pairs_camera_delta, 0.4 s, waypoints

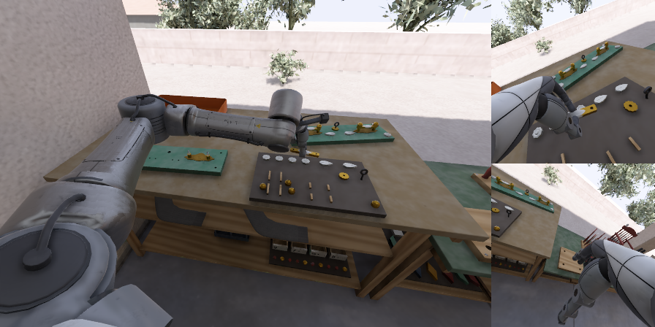R 613 126 206, 0 78 63, 49 -55 68, 104, tips 9 -10 133, 25 112 135, 7 113 135, -11 113 131. L 197 -39 659, 29 79 55, -25 61 -75, 2, tips 18 -38 123, 19 -64 124, 7 -48 68, -12 -47 60. Base. Head 29 39. Camera 483, 0 -78 -63

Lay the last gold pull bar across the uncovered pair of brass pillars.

R: position x=+0 y=+0 z=+0 rotation rx=+0.0 ry=+0.1 rz=+0.0 | L: position x=-77 y=-11 z=+10 rotation rx=-0.7 ry=+26.8 rz=+21.0 grip=-2 thumb thumb_x=+1 thumb_y=-11 thumb_z=-5 index index_x=+2 index_y=+10 index_z=-5 middle middle_x=+0 middle_y=+0 middle_z=+0 ring ring_x=+0 ring_y=+0 ring_z=+0 | base forward=+0 left=+0 turn_left=+0.0 | head pan=-0.1 tilt=+0.0
